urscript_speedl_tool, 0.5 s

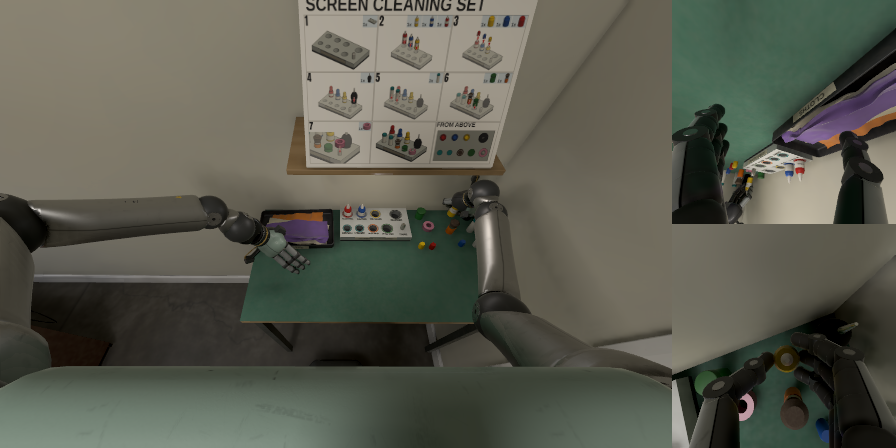R 458 702 581, 16 85 50, 95 0 -30, 26, tips 0 -20 145, 23 17 146, 0 24 147, -23 18 146. L -149 690 389, 39 89 23, -52 1 85, 126, tips 0 75 145, 23 -74 147, 0 -74 147, -23 -74 147. Base. Head 0 54. Camera 784, 0 81 58, 100 0 0

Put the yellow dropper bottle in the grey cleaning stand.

speedl(in_tool([-0.018, -0.123, -0.063, 0.17, 0.02, -0.30]), a=5) # right
rq_move(232) # right
set_thumb([0.000, 0.000, 0.000]) # right
set_index([0.000, -0.001, 0.001]) # right
set_middle([0.000, 0.000, 0.000]) # right
set_ring([0.000, -0.002, 0.000]) # right
speedl(in_tool([0.000, 0.000, 0.000, 0.00, 0.00, 0.00]), a=5) # left
rq_move(0) # left
set_thumb([0.000, 0.000, 0.000]) # left
set_index([0.000, 0.000, 0.000]) # left
set_middle([0.000, 0.000, 0.000]) # left
set_ring([0.000, 0.000, 0.000]) # left
set_base([0.000, 0.000, 0.000])
set_head([0.00, 0.00])
